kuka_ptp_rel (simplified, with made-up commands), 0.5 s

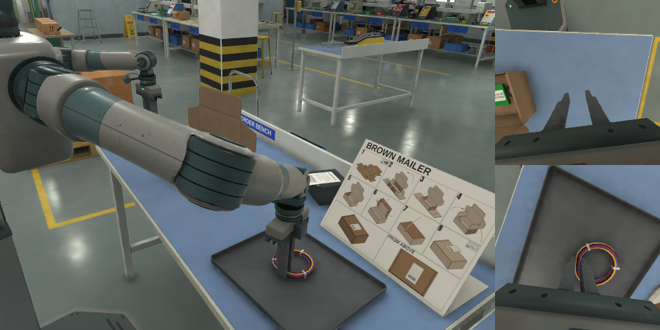R joints 70 82 -98 104 -100 64 -77, 442 -563 18, 0 0 -100, 98 20 0, 11. L joints 73 55 -76 107 81 -92 53, 571 329 142, 0 0 -100, -3 100 0, 40. Torso joints 753. Base. Camera -145 -1063 684, 61 67 -43, 74 -67 1

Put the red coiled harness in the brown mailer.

R: PTP_REL {A1 2.16, A2 1.14, A3 1.95, A4 2.58, A5 0.96, A6 4.15, A7 0.28}
R: GRIP(0.3)
